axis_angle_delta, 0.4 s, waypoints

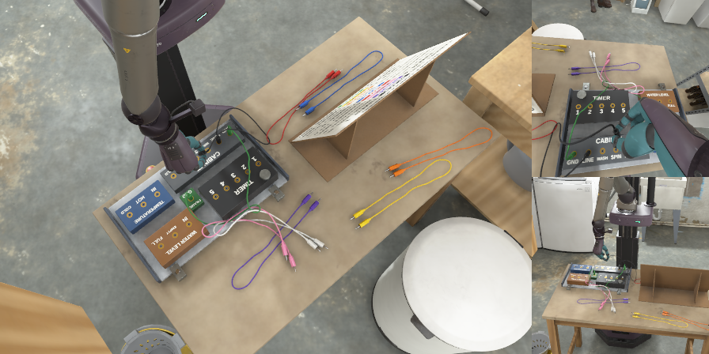R 340 -87 138, -23 45 -86, 81 -40 -42, 1, tips 15 34 124, 16 56 126, 7 45 63, -10 42 56, -22 42 51. Base. Camera 845 -233 1149, -33 21 -92, 63 77 -5

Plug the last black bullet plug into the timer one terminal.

position: 5.2 7.5 0.1; rotation: 0.45 -0.73 0.52 29.2; gripper: 0.1; thumb: 0.1 0.9 -0.2; index: 0.1 -1.0 -0.3; middle: 0.0 0.0 0.0; ring: 0.0 0.0 0.1; little: 0.0 0.0 0.0
base: 0.0 0.0 0.0
